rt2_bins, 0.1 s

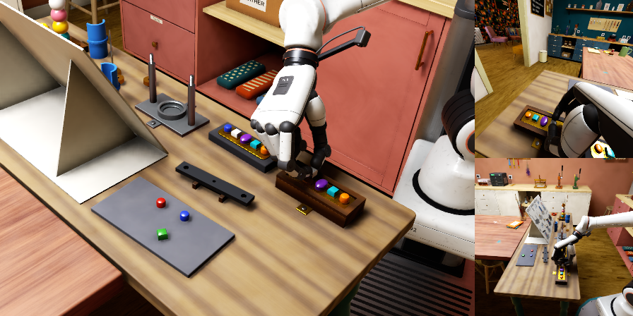R 367 -249 831, 13 45 -88, 96 -27 0, 1, tips 25 50 154, 26 80 157, 9 64 89, -14 61 79, -31 59 72. Camera 1126 -75 1448, -73 -31 -61, -43 90 6

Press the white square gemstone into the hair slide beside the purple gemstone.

0 129 127 127 128 128 128 255 128 128 128 128 128 128 128 128 128 128 128 128 128 128 128
